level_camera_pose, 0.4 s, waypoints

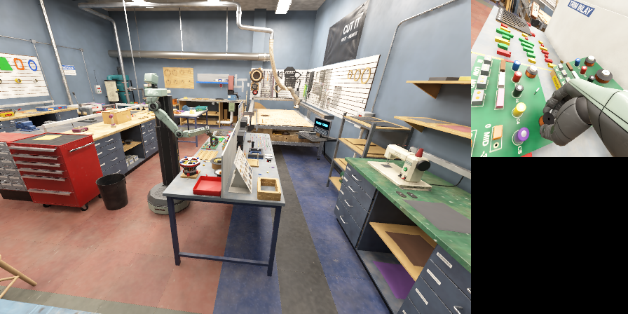R -266 802 2374, -3 100 2, 72 1 70, 22, tips 19 35 148, 31 76 150, 8 76 149, -14 51 68. Base. Camera 1710, 1 38 93, 100 -3 0
R434701843497600502572501570022t500500500i500500500m500500500r500500500 B500500500

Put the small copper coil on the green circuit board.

R434703843497600502572501570007t501518495i498489497m500492497
